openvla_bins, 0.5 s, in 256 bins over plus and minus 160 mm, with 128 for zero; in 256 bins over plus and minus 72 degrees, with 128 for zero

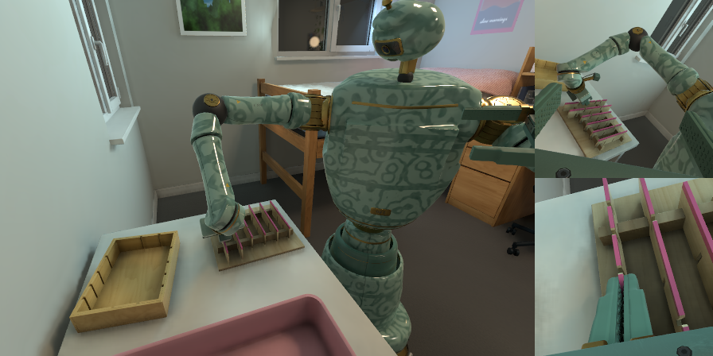R -143 157 757, -23 35 91, 94 -17 30, 3. L 330 -74 394, -89 -12 44, 40 -64 65, 110. Base. Camera 520, -1 -90 -44

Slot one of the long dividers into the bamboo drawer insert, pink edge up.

128 116 123 128 128 128 0 128 128 128 128 128 128 255 128 128 128
